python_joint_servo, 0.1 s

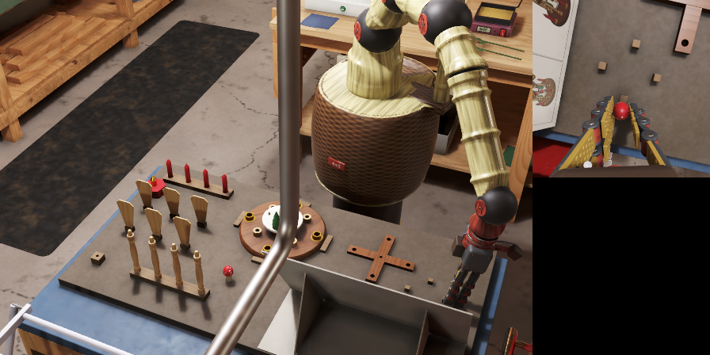R joints -54 40 34 60 -11 50 120, 470 530 59, 8 -13 -99, -86 -52 0, 22. Torso joints 291. Base. Camera 1538 907 1245, -59 -52 -62, -65 76 -3
arm.servo_j([-0.936, 0.698, 0.596, 1.043, -0.190, 0.869, 2.094])
arm.gripper.move(0.022)
torso.move(0.291)
base.move(0.000, 0.000, 0.000)

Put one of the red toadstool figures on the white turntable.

arm.servo_j([-0.936, 0.681, 0.592, 1.051, -0.188, 0.881, 2.091])
arm.gripper.move(0.000)
